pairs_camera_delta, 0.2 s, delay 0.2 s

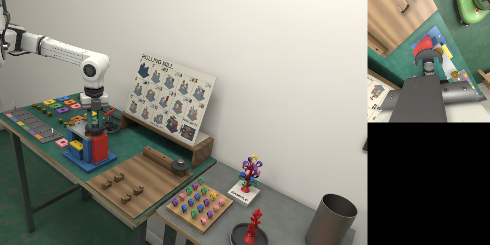R -346 4 1121, -12 88 45, -89 10 -44, 26. Base. Camera 741, 12 -88 -46

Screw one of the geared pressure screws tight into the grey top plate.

position x=-1 y=+0 z=+0 rotation rx=-4.0 ry=+30.7 rz=+15.8 grip=-26 | base forward=+0 left=+0 turn_left=+0.0
